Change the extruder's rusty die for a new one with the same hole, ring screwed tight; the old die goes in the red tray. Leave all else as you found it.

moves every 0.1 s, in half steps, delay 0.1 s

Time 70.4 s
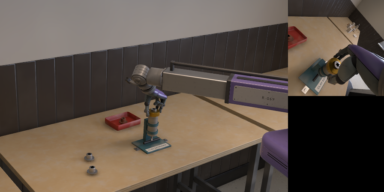C522 R521705715500600499561500580061t515509622i524584623m506585623r492528568l483530559e532654682

R501498499501384501500t500503500i500498500m500497500r500502505l500501507
R504496499501382501500r500502505l500501505
R503496500500384503500
R503498500500384503500l500501502
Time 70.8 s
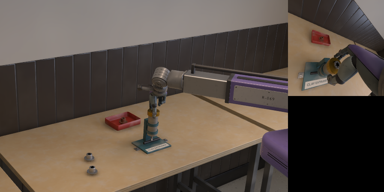C522 R521705715501600500485501599061t515509622i524585623m506585623r492531576l482531568e552654679

R503498500500382503500l500501502
R503498500500382503500
R501496501500382503500
R501496501497384503500
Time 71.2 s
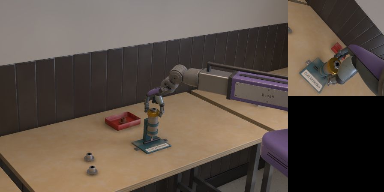C522 R521705714502600500419501558060t515510622i524585623m506585623r492531578l482532570e568654689

R501496501497384503500
R500496500497382503500
R500496500499382501500
R501496499497382500500
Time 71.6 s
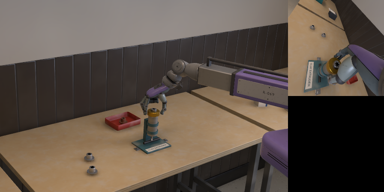C522 R521705714501600501401501483060t515510622i524585623m506585623r492531578l482532570e568654707

R503498500497380500500
R503498500497382500500
R503496500497382500500
R503496500497386497500t500502500m500498500
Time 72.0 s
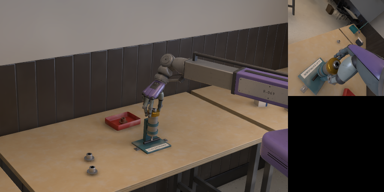C522 R521705714499600502444501417060t515510622i524585623m506585623r492531578l482532570e554654723

R501496499497404497500t500505500i500496500m500495500
R501496499497428497500i500493500m500495500
R501494499499458499500i500491500m500495500
R503496500t500498500i500497500m500495500
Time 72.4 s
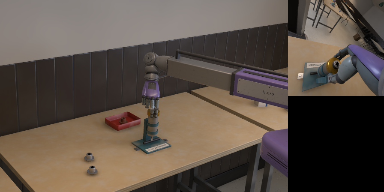C522 R521705714499600500506500400053t515513622i524581623m506581623r492531578l482532570e537654727

Ri500501500m500499500
Rt501515497i499493499m500493498r500500498l501500499
Rt502532492i498484498m500484496r500499496l501499497
Rt504543485i498477496m499478493l502499496
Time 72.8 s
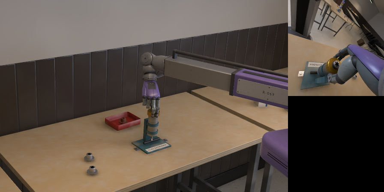C522 R521705714500600500513500401049t515514622i524578623m506578623r492531578l482532570e535654727

R501496499500514500500t504540485m499478493r500499496l502499496
R501496499500536500500t504540484i498477495m500477492r500499496l502500496
R501498499500568500500t503537487i497479496m500479493r500499496l501499496
R501498499500596500500t503531490i497482497m500482495r500499496l501499496
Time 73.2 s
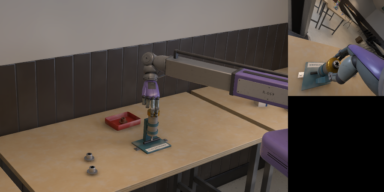C522 R521705714500600500503500400045t515517622i525577623m506577623r492530573l483531565e538654727

R503498500500614500500t502525493i498486498m500486496r500499496l501499496
R503498500500618503500t501518496i499490499m500490498r500499496
R501498499500618503500t501512498i499493500m500492499r500499496l500500498
R501498499501618501500t501509499i499495500m500494499r500499496
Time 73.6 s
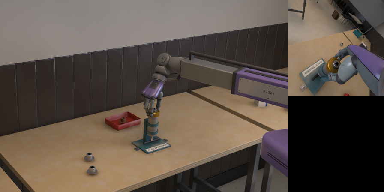C522 R521705714501600500445501416046t515516622i524577623m506577623r492529570l484530560e555654723

R503498500501618501500t501508499m500495499r500500496l500501499
R503498500501618501500t501510498m500494498
R504498499501618501500t502513497i499493499m500493498l500501499
R504498499503618500500t502517497i498491499m500490498r499501497
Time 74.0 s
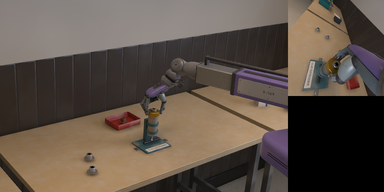C522 R521705714501600499402501481048t515514622i524577623m506577623r492528566l483530558e569654706

R503498500503618500500t503520496i498489499m500488498
R501498499503618500500t503525494i498486498m500485496
R501498499503620500500i498485498
R501498499503618497500i498486498
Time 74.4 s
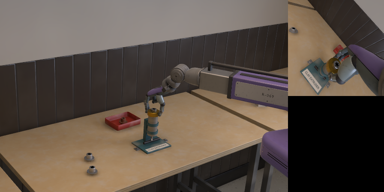C522 R521705715500600498425501566047t515516622i524577623m506577623r492529564l483531556e567654688

R503498500503618497500i498487498m500486496
R503498500503620497500t504524494
R504498499501620499500t504523495i498488499m500488497
R501498499500620497500
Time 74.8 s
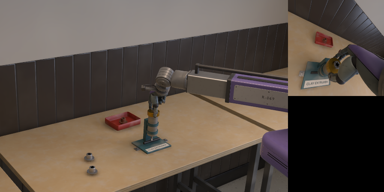C522 R521705715499600499495501600046t515515622i524576623m506577623r492529564l483531556e551654679

R501498499500618497500t503522495
R501498499499618496500t502519496i499490499m500490498r500500499
R501498499499602496500t501508499i500496500m500496499
R501498499499580496500t501500500i500501500m500501500r499500500l499500500
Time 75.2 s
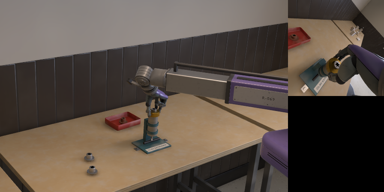C522 R522705715498600500568501573047t515515622i524577623m506577623r492529564l483531556e530654683

R501498499500544497500t501499500r499500500l499500500
R501498499499512499500t501499500i499501500r500500499l501500500
R501498499499482499500t501499500m500501500r501500500l501500500
R503498500499462499500t500498500i500502500m500502500
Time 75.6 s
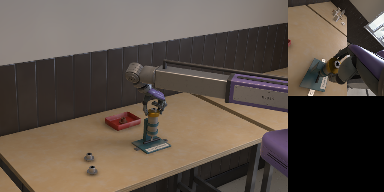C522 R522705715500600501590500544050t515514622i524579623m506579623r491529564l482531556e522654689

R503498500500432500500t500494500i500507500m500506500r500500503l500500502
R503498500500404500500m500506500l501499506
R501496499500386500500t500498500m500504500r499501509l500500506
R501496499501384501500i500500499l500501510
